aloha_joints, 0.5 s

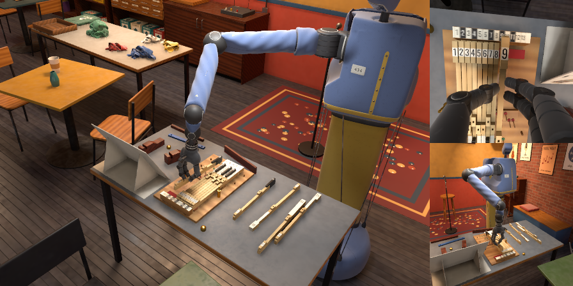R joints 93 65 -122 85 -60 -2 -147, 724 -677 115, 5 -7 -100, -22 -97 6, 6, tips 0 -14 176, 15 14 177, -15 15 177. Torso joints 863. Base. Camera 1999 87 1293, -75 -37 -55, -45 89 2
[1.621, 1.132, -2.127, 1.480, -1.044, -0.026, -2.564, 0.04, 0.000, -0.014, 0.176, 0.015, 0.014, 0.177, -0.015, 0.015, 0.177, 0.863, 0.000, 0.000, 0.000]

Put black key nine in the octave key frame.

[1.597, 1.127, -2.126, 1.465, -1.018, -0.020, -2.578, 0.00, 0.000, 0.006, 0.167, 0.015, -0.003, 0.170, -0.015, -0.004, 0.169, 0.863, 0.000, 0.000, 0.000]
